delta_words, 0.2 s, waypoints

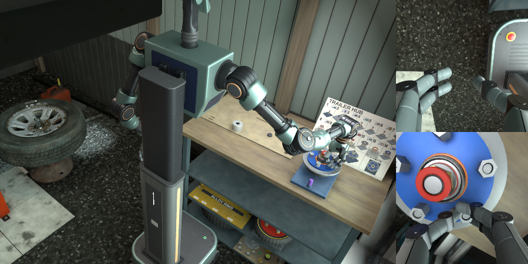R 705 1050 1136, 0 100 1, 100 0 0, 0, tips 0 -9 146, 12 0 142, -12 15 149. L -234 1369 1434, -11 99 6, 73 12 -67, 30, tips 0 24 145, 12 -23 147, -12 -23 147. Base. Camera 2028, 4 62 79, 100 -6 0

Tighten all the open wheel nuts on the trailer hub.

R left 1 down 2 near 3 tipaway 0t500508497i500526509m500477490 L right 0 open 1t500500500i500500500m500500500 B500500500
